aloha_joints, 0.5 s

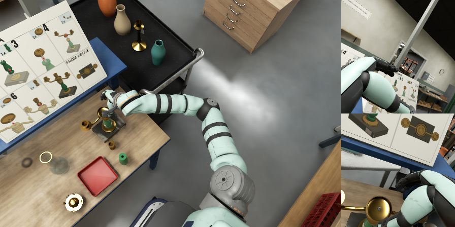R joints 47 56 -35 104 68 -93 111, 565 -251 1090, 19 31 -93, 86 -51 0, 66, tips 13 0 105, 20 78 105, 6 79 105. L joints 35 68 9 111 132 -48 65, 432 229 1434, -3 -100 -6, -96 4 -27, 81, tips 13 10 103, 18 -89 104, 3 -89 105. Torso joints 355. Base. Camera 188 -22 1952, 17 -39 -91, -80 -59 11
[0.603, 1.188, 0.149, 1.943, 2.298, -0.833, 1.137, 1.00, 0.013, 0.010, 0.103, 0.018, -0.089, 0.104, 0.003, -0.089, 0.105, 0.828, 0.971, -0.612, 1.808, 1.191, -1.625, 1.937, 0.81, 0.013, 0.000, 0.105, 0.020, 0.078, 0.105, 0.006, 0.079, 0.105, 0.355, 0.000, 0.000, 0.000]

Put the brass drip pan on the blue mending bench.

[0.603, 1.188, 0.148, 1.942, 2.298, -0.834, 1.136, 1.00, 0.013, 0.010, 0.103, 0.018, -0.089, 0.104, 0.003, -0.089, 0.105, 0.809, 0.928, -0.636, 1.774, 1.125, -1.585, 1.927, 0.82, 0.013, 0.000, 0.104, 0.020, 0.078, 0.105, 0.006, 0.079, 0.105, 0.355, 0.000, 0.000, 0.000]
